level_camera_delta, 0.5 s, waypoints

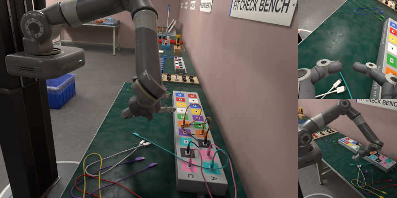R -5 406 807, -7 66 75, 93 -23 30, 22, tips 0 -23 158, 30 125 157, 0 22 160, -30 125 156. Base. Camera 1280, 2 39 92, 100 -6 0

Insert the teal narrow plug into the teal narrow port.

R501587498509453515499t500500500m500500500r500500500 B500500500
